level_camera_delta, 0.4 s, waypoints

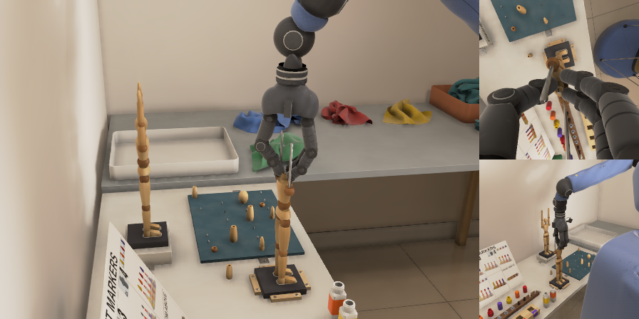R 101 437 1002, -1 100 0, 99 1 -17, 3, tips 0 -13 176, 15 10 177, -15 14 178. Camera 709, 1 39 92, 100 -2 0

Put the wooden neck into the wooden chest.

R500501500501499499501t500499500i500501500m500501500
